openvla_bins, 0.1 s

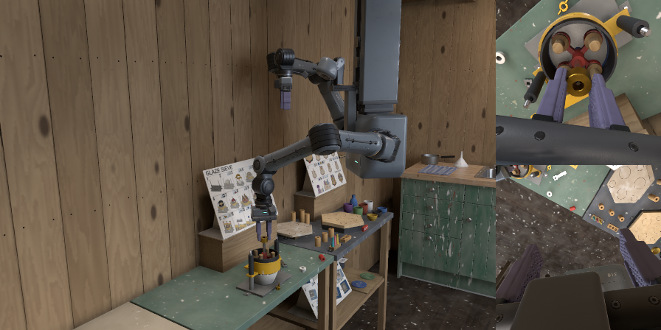R 162 -256 1800, 2 98 18, -4 -18 98, 94. L 63 283 1636, 2 98 18, -99 5 -13, 29. Base. Camera 774, -2 -98 -18

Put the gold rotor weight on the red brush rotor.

128 128 128 128 128 128 255 128 134 129 128 128 128 1 128 128 128
